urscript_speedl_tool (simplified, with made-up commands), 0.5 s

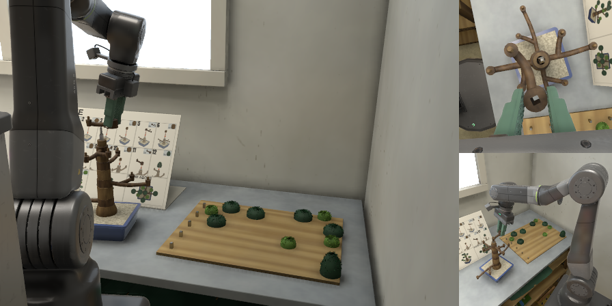R -286 243 1051, -24 97 8, 31 0 95, 25. Base. Camera 555, 1 29 96, 100 -2 0

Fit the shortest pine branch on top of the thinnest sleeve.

speedl(in_tool([0.049, -0.001, -0.019, -0.04, 0.00, 0.18]), a=5)
rq_move(211)
set_base([0.000, 0.000, 0.000])
